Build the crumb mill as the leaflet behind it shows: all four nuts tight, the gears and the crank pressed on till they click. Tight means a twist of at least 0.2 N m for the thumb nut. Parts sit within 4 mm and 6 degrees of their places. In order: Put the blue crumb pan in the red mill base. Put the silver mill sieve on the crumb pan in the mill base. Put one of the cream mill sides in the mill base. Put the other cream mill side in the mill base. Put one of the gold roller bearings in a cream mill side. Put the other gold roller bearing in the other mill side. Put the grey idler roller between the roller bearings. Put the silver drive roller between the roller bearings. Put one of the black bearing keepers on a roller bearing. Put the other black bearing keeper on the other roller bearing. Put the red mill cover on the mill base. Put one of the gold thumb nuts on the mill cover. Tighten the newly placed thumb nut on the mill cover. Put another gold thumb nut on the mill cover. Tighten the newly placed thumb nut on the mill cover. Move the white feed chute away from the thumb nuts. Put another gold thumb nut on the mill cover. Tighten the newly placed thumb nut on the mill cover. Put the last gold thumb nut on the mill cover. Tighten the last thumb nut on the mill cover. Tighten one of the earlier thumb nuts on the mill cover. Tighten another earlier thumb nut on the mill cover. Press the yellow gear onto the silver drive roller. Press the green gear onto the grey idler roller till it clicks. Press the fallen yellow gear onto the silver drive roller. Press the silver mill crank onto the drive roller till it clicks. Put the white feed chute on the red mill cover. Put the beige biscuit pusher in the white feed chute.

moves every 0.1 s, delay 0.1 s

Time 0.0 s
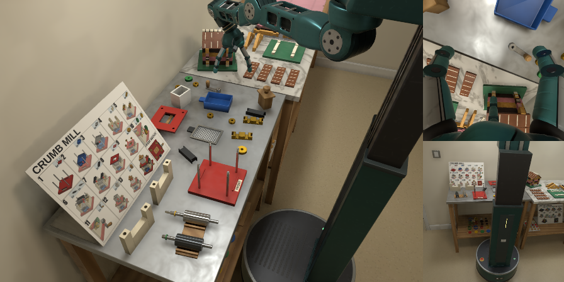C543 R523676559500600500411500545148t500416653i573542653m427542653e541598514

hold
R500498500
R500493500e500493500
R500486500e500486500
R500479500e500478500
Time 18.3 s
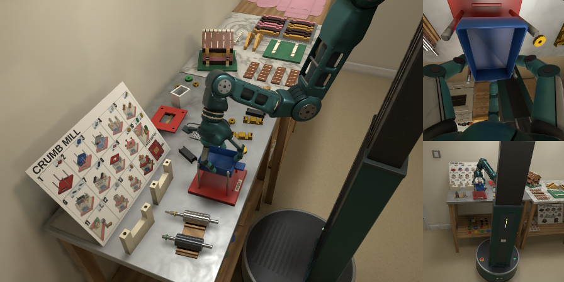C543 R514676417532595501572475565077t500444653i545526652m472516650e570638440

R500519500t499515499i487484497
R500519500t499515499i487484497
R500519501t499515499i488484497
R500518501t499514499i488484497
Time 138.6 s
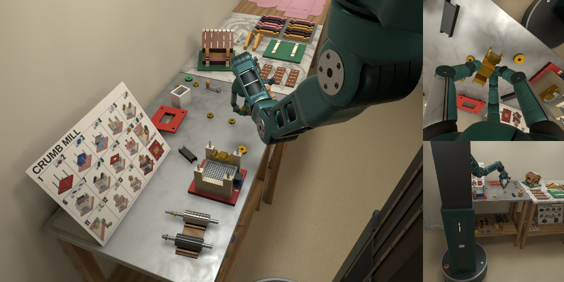C543 R528676474500600501463501407015t500466652i505503653m494504653e542626392

R480488453499507497500
R481485454500505497500
R481484454501503497500
R482483454501501498500
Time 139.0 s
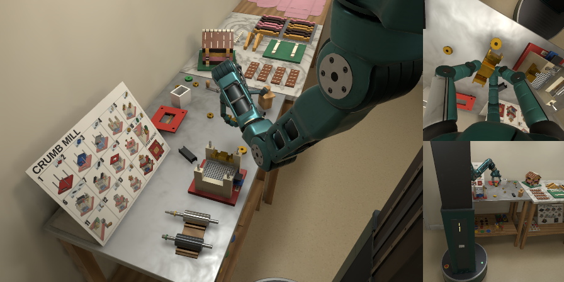C543 R520671453504600502455504411015t500466652i505503653m494504653e540632379

R482482454501500499500
R482482455501498499500
R482482455501496500500
R482484454502494502500
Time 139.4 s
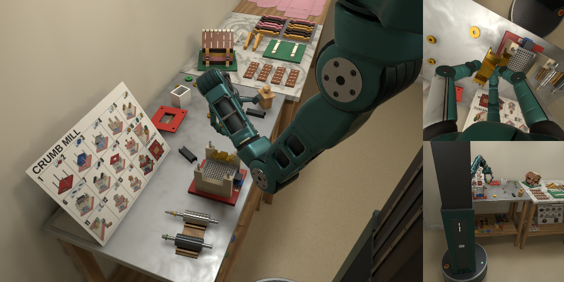C543 R512663433506600505456507411015t500466652i505503653m494504653e540636368

R481487454502493503500
R482494456501492503500
R483503460500492502500
R487513468499494501500
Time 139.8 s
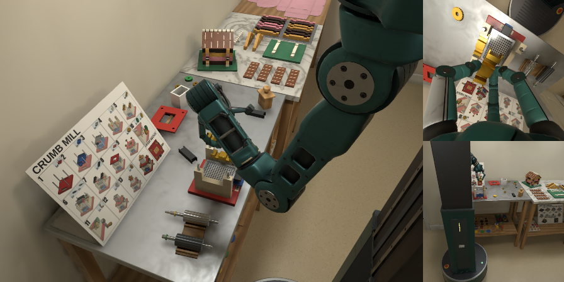C543 R505659414501600509465509407015t500466652i505503653m494504653e543638358

R492521476498496501500
R497524485497498500500
R501523490497500499500
R502519493497501499500
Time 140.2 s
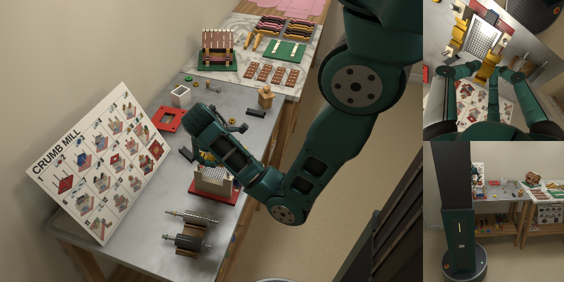C543 R502668405500600507469506405015t500466652i505503653m494504653e548640353

R503514495498501499500
R502507498
R501502499
hold
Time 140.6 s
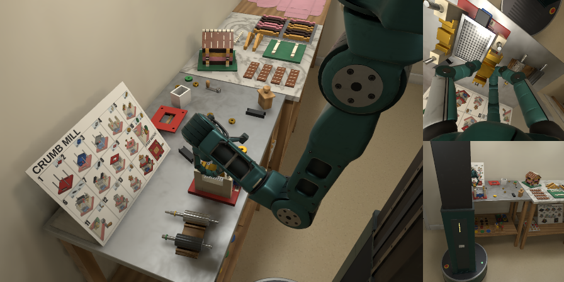C543 R503674403501600504468504405015t500466652i505503653m494504653e550640352

hold
hold
R500501500499501500500
R501503501
R501502501500501499500
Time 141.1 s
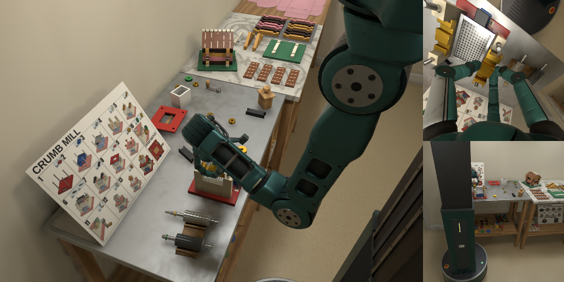C543 R503674403501600503467503406015t500466652i505503653m494504653e550640352

hold
R500500500500500500500
R500501500
R500501500
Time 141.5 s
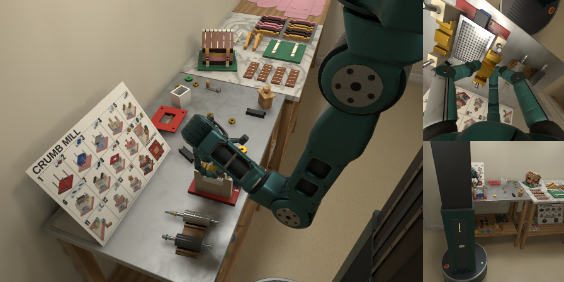C543 R503675403502600503467504406015t500466652i505503653m494504653e550640352

hold
hold
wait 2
R500499500499500498500
R500499500499500496500
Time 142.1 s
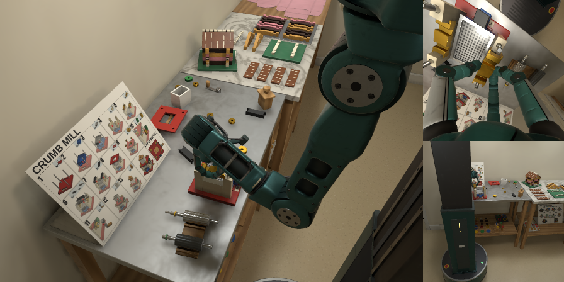C543 R503675403504600502467503406015t500466652i505503653m494504653e549640353

R499499500499500495500
R499499500498500495500
R499500500
R500500500
